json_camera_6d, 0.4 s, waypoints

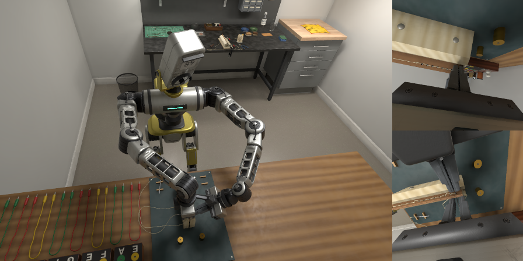R -43 330 858, -6 69 72, 19 72 -67, 11. L -4 329 867, -84 47 27, 18 72 -67, 1. Base. Camera 1808, 7 -69 -72
{"right": {"position": [-0.043, 0.330, 0.858], "rotation": [0.980, -0.096, 0.172, 0.188, 0.716, -0.672], "gripper": 0.011}, "left": {"position": [-0.004, 0.329, 0.867], "rotation": [0.508, 0.515, 0.691, 0.181, 0.720, -0.670], "gripper": 0.001}, "base": [0.000, 0.000, 0.000]}

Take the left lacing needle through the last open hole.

{"right": {"position": [-0.045, 0.331, 0.858], "rotation": [0.970, -0.241, 0.011, 0.186, 0.718, -0.671], "gripper": 0.011}, "left": {"position": [0.002, 0.328, 0.868], "rotation": [0.508, 0.514, 0.691, 0.181, 0.720, -0.670], "gripper": 0.000}, "base": [0.000, 0.000, 0.000]}
